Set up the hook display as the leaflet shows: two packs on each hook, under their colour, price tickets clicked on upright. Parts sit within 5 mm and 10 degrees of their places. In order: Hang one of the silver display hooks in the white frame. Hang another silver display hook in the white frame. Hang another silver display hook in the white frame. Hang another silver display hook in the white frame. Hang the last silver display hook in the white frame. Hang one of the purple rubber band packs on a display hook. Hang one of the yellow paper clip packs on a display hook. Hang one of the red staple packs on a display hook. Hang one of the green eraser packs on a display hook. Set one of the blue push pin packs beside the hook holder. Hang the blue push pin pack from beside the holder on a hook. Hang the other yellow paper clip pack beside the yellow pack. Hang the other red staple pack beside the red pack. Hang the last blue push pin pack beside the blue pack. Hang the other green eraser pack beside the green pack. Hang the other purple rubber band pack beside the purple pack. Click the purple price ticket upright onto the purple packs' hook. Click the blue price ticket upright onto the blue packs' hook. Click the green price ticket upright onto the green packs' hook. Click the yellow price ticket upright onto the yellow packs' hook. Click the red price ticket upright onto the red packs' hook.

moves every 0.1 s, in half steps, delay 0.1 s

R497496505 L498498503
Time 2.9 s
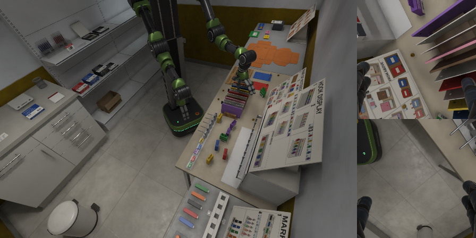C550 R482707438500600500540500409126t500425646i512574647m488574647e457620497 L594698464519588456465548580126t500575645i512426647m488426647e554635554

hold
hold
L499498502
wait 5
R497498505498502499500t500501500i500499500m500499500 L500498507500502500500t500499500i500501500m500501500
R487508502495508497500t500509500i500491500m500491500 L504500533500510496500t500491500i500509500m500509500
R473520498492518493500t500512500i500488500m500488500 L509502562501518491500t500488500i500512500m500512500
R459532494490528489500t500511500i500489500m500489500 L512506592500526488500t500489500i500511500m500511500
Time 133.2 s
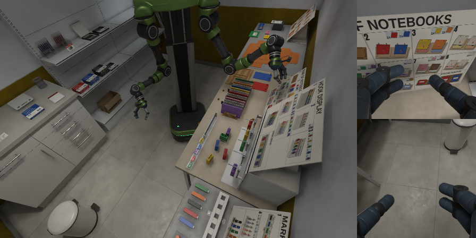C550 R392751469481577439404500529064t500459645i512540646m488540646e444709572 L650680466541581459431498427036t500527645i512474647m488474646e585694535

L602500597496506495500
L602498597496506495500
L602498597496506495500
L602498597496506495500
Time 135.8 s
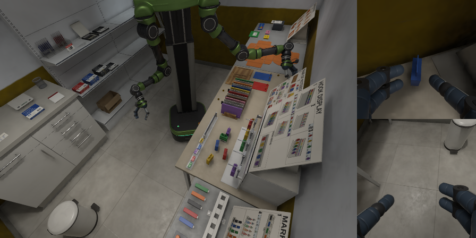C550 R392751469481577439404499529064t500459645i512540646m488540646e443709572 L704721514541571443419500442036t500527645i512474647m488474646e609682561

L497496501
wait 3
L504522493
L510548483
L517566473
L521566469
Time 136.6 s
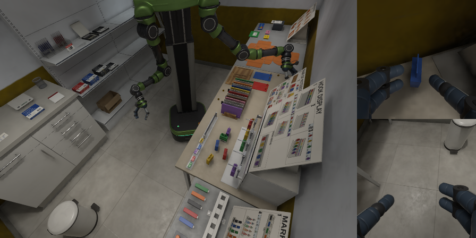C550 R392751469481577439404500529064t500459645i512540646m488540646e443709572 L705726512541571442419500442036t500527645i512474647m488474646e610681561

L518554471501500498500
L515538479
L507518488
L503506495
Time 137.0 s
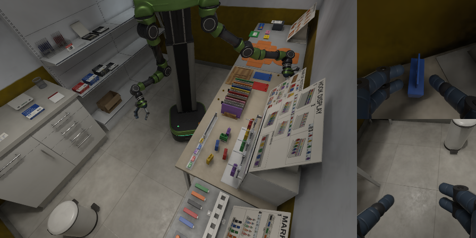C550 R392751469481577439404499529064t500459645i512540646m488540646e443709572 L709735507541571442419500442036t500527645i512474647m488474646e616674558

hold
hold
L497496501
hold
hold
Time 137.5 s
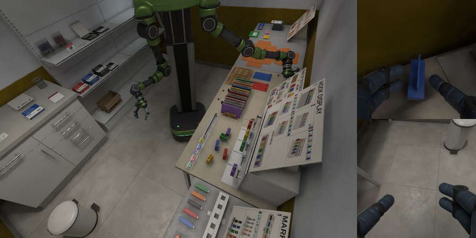C550 R392751469481577439404499529064t500459645i512540646m488540646e443709572 L709736507541571443419500442036t500527645i512474647m488474646e617672557

hold
Lt500495500i500505500m500504500
hold
Lt500495500i500505500m500504500
Lt500495500i500505500m500504500
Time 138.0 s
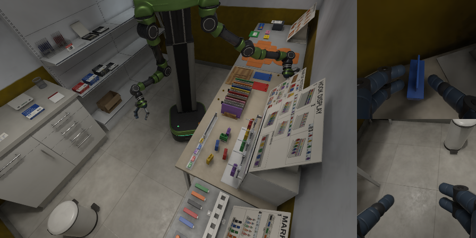C550 R392751469481577439404499529064t500459645i512540646m488540646e443709572 L709736507541571443419500442030t500524646i512477647m488476646e617672557

Lt500495500i500505500m500504500
Lt500495500i500505500m500504500
Lt500495500i500505500m500504500
Lt500495500i500505500m500504500
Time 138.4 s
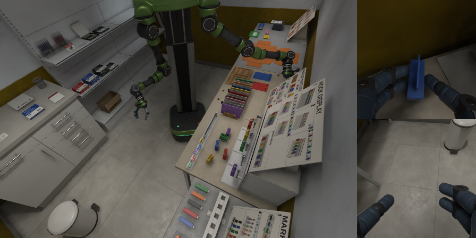C550 R392751469481577439404499529064t500459645i512540646m488540646e443709572 L709736507541571443419500442020t500518646i512482647m488481646e617672557

Lt500501500i500500499m500504501
Lt500496498i500504498m500502499
Lt500490496i500508497m500506498
Lt500483493i500512496m500510496
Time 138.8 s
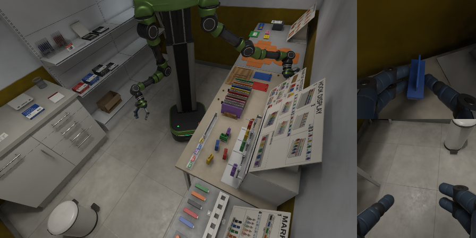C550 R392751469481577439404499529064t500459645i512540646m488540646e443709572 L709736507541571443419500442017t500518646i512483647m488483647e617672557

L499488502t500483493i500513496m500511496
L498470503m500512495
L496444507497498498500t500485494i500514495
L486420515494494499500
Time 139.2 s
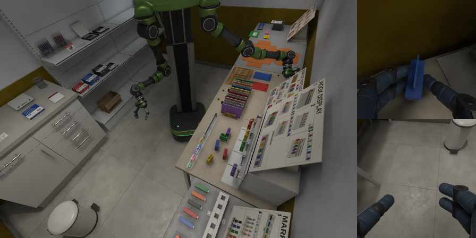C550 R392751469481577439404499529064t500459645i512540646m488540646e443709572 L709734507541571443419500442014t500515645i512483647m488483646e617673558

L468408530488488497500
L444408546480480495500
L418414553474478493500
L395418549471482494500
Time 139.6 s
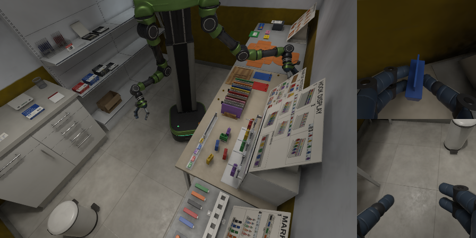C550 R392751469481577439404499529064t500459645i512540646m488540646e443709572 L705721511546567442422498437014t500515645i512484647m488483646e607684560

L383424532472490497500
L375432509472498500500
L375446483473508502500
L378462454475518503500
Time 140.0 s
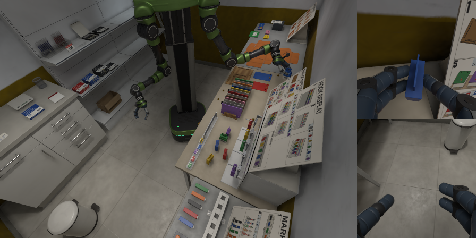C550 R392751469481577439404499529064t500459645i512540646m488540646e443709572 L687707517553556436428490431014t500515645i512484647m488483646e587699565

L386476429479526504500
L397488404485532502500
L405496394488534500500
L410498387490534497500
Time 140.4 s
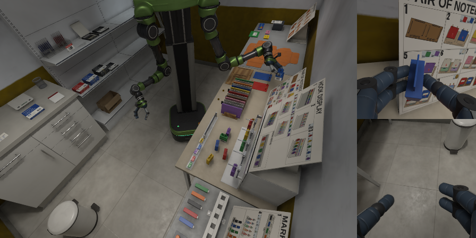C550 R392751469481577439404499529064t500459645i512540646m488540646e444709572 L668702506543549424421481442014t500515645i512484647m488483646e576704563

L408498390491532495500
L403494394494530491500
L399490401496530488500
L393486407497528486500
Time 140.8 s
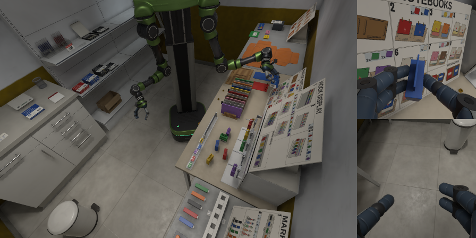C550 R392751469481577439404499529064t500459645i512540646m488540646e444709572 L652702487529544415411480459014t500515645i512484647m488483646e571706559

L386482414498526485500
L379482422498526487500
L375480429498526485500
L372482437498526485500
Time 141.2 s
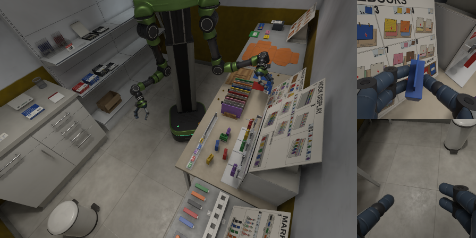C550 R392751469481577439404499529064t500459645i512540646m488540646e444709572 L633700472519541411404488474014t500515645i512484647m488483646e564708556

L368482443498526485500
L366482451498526487500
L363486456498528487500
L362490461498528487500
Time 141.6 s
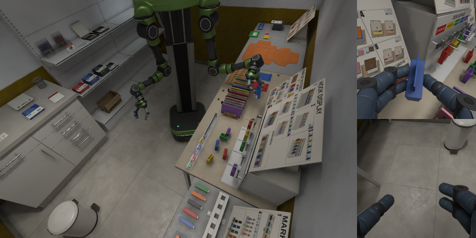C550 R392751469481577439404499529064t500459645i512540646m488540646e444709572 L611697461510539409401496488014t500515645i512484647m488483646e556709556

L360496464501530487500
L360502469503532488500
L359508473505534489500
L362516477505534491500
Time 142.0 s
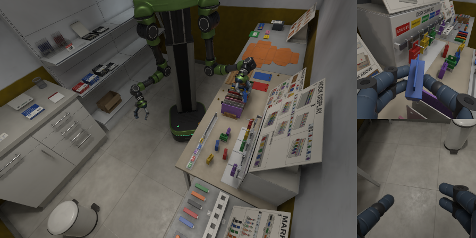C550 R392751469481577439404499529064t500459645i512540646m488540646e444709572 L587696454498539408400504505014t500515645i512484647m488483646e549710558

L363526480507536492500
L363536483510536492500
L367546485511538493500
L370554487514540492500
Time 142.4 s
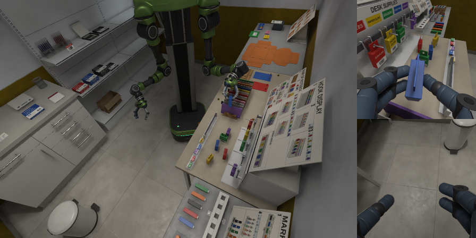C550 R392751469481577439404500529064t500459645i512540646m488540646e444709572 L563700450482544412403509524014t500515645i512484647m488483646e546710560

L372560490516540493500
L375566494518540494500
L376570500519540495500
L380574505520542494500
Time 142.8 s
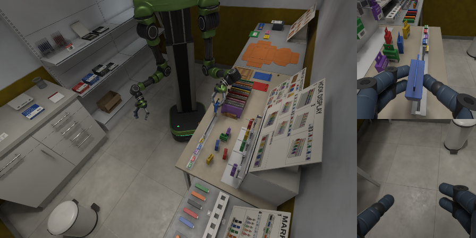C550 R392751469481577439404500529064t500459645i512540646m488540646e444709572 L541711449465552422412510546014t500515645i512484647m488483646e545710558

L383574511520542494500t500486494m500512495
L388574514520540494500
L394572520520538494500
L402566523519536493500
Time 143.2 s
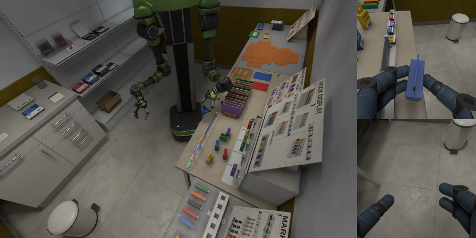C550 R392751469481577439404500529064t500459645i512540646m488540646e444709572 L520724450451562439426506567014t500515645i512484647m488483646e544710554

L416558524516534493500
L431546521514526497500
L453532516509520496500
L475518511505510499500
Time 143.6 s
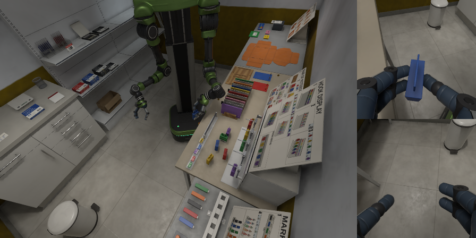C550 R392751469481577439404500529064t500459645i512540646m488540646e444709572 L505734454443569456440502580014t500515645i512484647m488483646e543709549

L490506505
hold
hold
hold
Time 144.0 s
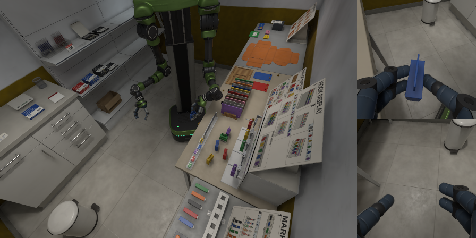C550 R392751469481577439404500529064t500459645i512540646m488540646e444709572 L502737455441571460444500583014t500515645i512484647m488483646e542709548

hold
hold
L502498501
L503500502
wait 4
R501494503 L499494502
R501486503e500486500 L499484502e499486497
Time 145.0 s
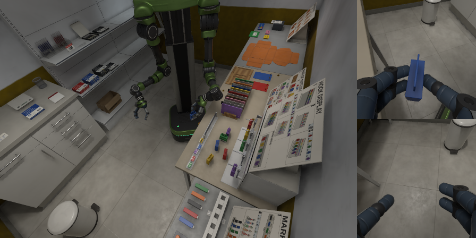C550 R392751469481577439404500529064t500459645i512540646m488540646e444709572 L502737455441571460444500583014t500515645i512484647m488483646e542709548

R501474503e500474500 L500472500e499474497
R500462500e498460499 L502460501e501458498
R500450500e498452499 L502452501e501452498
R500438500e498448499 L501440503e501448498
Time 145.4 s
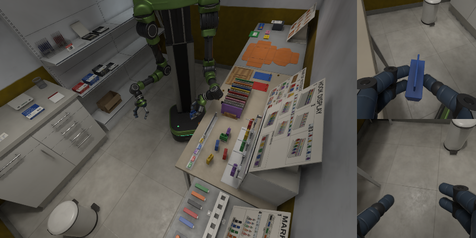C550 R392747469481577439404500529064t500459645i512540646m488540646e444705572 L502733455441571460444500583014t500515645i512484647m488483646e542706548

R501434503e500446500 L501436503e499446497
R501436503e500446500 L501436503e499446497
R501442503e500446500 L501440503e499446497
R501444503e498446499 L501442503e499446497
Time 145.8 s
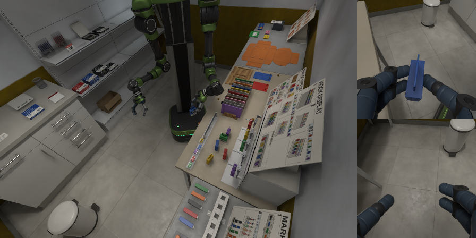C550 R392737469481577439404500529064t500459645i512540646m488540646e444697572 L502723455441571460444500583014t500515645i512484647m488483646e542697548

R499446502e498446499 L499444502e499446497
R499448502e498446499 L499446502e501446498
R499446502e498446499 L499446502e499446497
R502448501e500446500 L501448503e501446498
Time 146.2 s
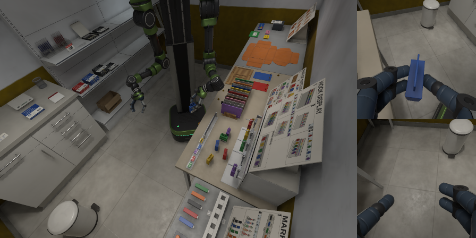C550 R392728469481577439404500529064t500459645i512540646m488540646e444687572 L502714455441571460444500583014t500515645i512484647m488483646e542688548

R502444501e500446500 L501446503t500487495m500513495e501446498
R502444501e500446500 L501444503e501446498
R501446503e500446500 L502446501e501446498
R501446503e500446500 L502446501e501446498
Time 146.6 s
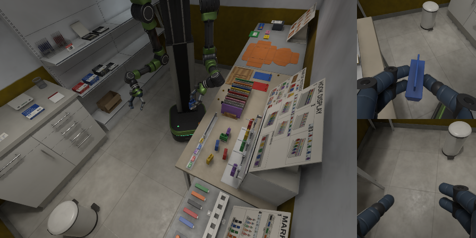C550 R392719469481577439404500529064t500459645i512540646m488540646e444678572 L502705455441571460444500583014t500515645i512484647m488483646e542679548

R501446503e500446500 L502446501e501446498
R501444503e500446500 L501444503e499446497
R501446503e500446500 L501444503e501446498
R499446502e498446499 L499446502e501446498
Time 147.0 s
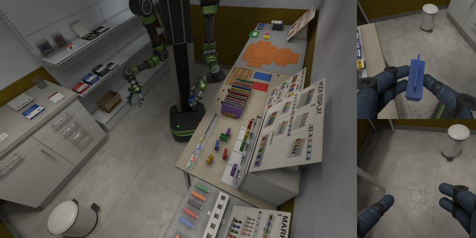C550 R392710469481577439404500529064t500459645i512540646m488540646e444669572 L502696455441571460444500583014t500515645i512484647m488483646e542669548

R499446502e498446499 L499446502e501446498
R499444502e498446499 L499446502e501446498
R501446503e500446500 L501446503e501446498
R501450503e500446500 L501450503e500446500
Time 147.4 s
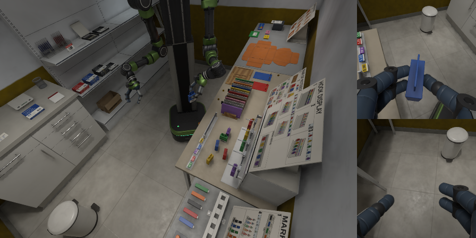C550 R392701469481577439404500529064t500459645i512540646m488540646e444660572 L502687455441571460444500583014t500515645i512484647m488483646e542660548

R501460503e500448500 L501460503e500448500
R502472501e500462500 L501472503e500462500
hold
hold
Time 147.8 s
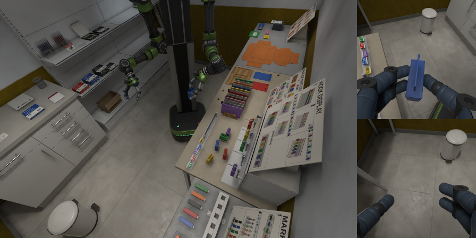C550 R392694469481577439404500529064t500459645i512540646m488540646e444651572 L502679455441571460444500583014t500515645i512484647m488483646e542652548

hold
hold
B502498503
B506493511
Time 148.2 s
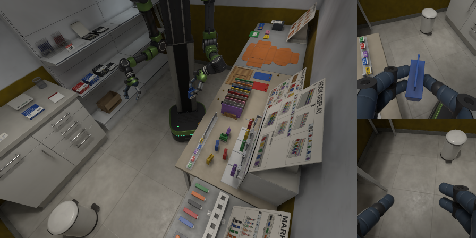C550 R392693469481577439404500529064t500459645i512540646m488540646e444651572 L502679455441571460444500583014t500515645i512484647m488483646e542651548

B512485523
B519478536
B526471547
B531465556
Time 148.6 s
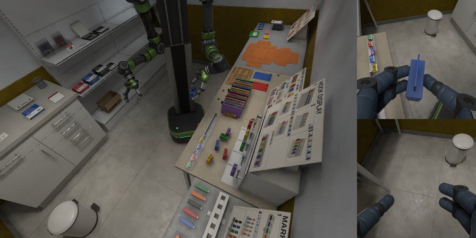C550 R395692457486577437402499521064t500459645i512540646m488540646e439651565 L506678451444570455438500578014t500515645i512484647m488483646e539651547

B536460564
B540457571
B543454577
B545452581
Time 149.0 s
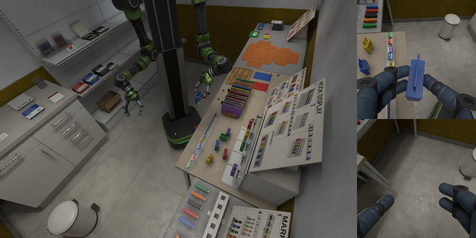C550 R404693424498577436400500503064t500459645i512540646m488540646e428651541 L514679440454571446424500565014t500515645i512484647m488483646e530651541

B546451582
B546452582
B545453580
R501498503 B543455576
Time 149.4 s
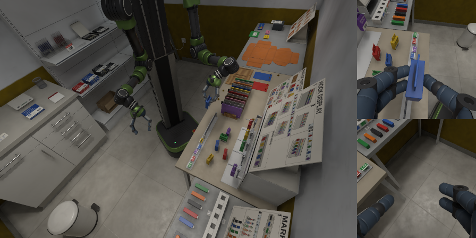C550 R425693389513577438402500479064t500459645i512540646m488540646e421651508 L528679430468571437411500545014t500515645i512484647m488483646e520651532

B539458570
B534462562
B529467554
B524473544
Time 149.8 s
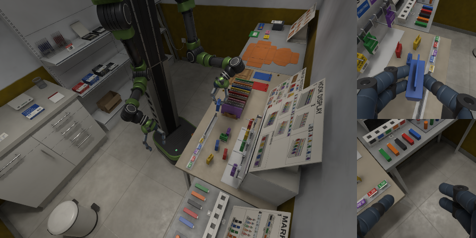C550 R448693363525577441408500461064t500459645i512540646m488540646e422651479 L542679423481571432404500527014t500515645i512484647m488483646e514651522

B518480533
B511487520
B504495509
hold
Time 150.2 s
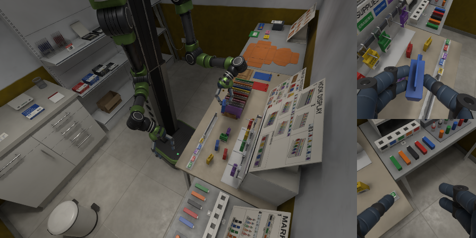C550 R460693354530577444412500453064t500459645i512540646m488540646e424651465 L548679422487571431402500519014t500515645i512484647m488483646e511651517

hold
hold
hold
hold
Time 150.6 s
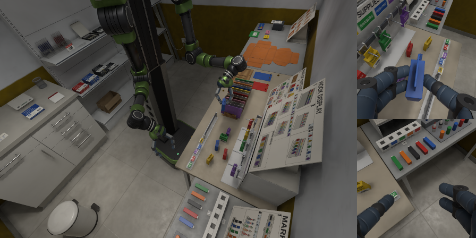C550 R460693355530577443412500453064t500459645i512540646m488540646e424651464 L548679423487570430402500519014t500515645i512484647m488483646e511651517

hold
hold
hold
hold
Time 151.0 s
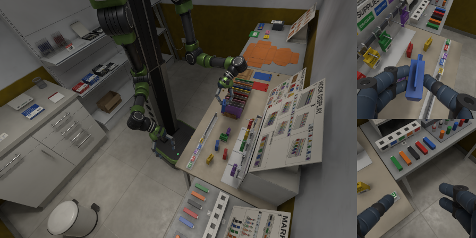C550 R460693354530577444412500453064t500459645i512540646m488540646e424651464 L548679422487571430402500519014t500515645i512484647m488483646e511651517

L500522504
L502550504
L503578502
L504592505
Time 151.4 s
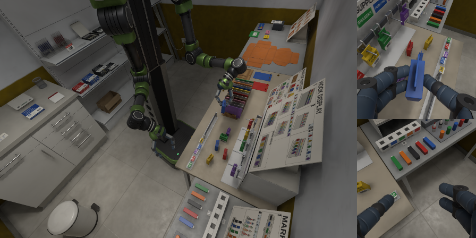C550 R460693355530577444412500453064t500459645i512540646m488540646e424651464 L548684423487570430402500519014t500515645i512484647m488483646e511651517

L504598505
L503600507500498500500
L503600507
L503600507
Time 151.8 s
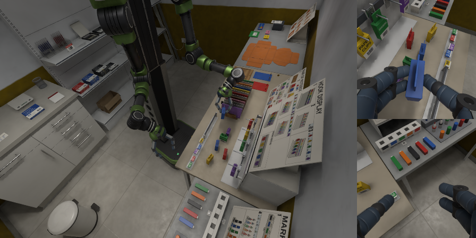C550 R460693355530577444412500453064t500459645i512540646m488540646e424651464 L549700423487570430402500519014t500515645i512484647m488483646e511651517

L504600505
L504600505
L504594505
L504584505
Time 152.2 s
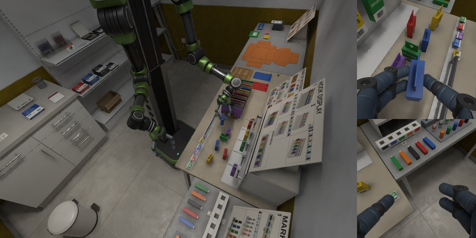C550 R460693355530577444412500453064t500459645i512540646m488540646e424651464 L550718423487570430402500518014t500515645i512484647m488483646e514650515

L501568505
L501552505501498498500
L500530504
hold
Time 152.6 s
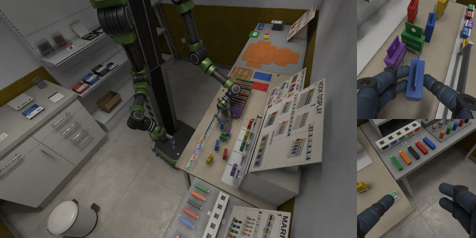C550 R460693355530577444412500453064t500459645i512540646m488540646e424651464 L551729424487570430402500518014t500515645i512484647m488483646e518649511

L499502502
hold
hold
L497510501498496499500
L497522501494492499500
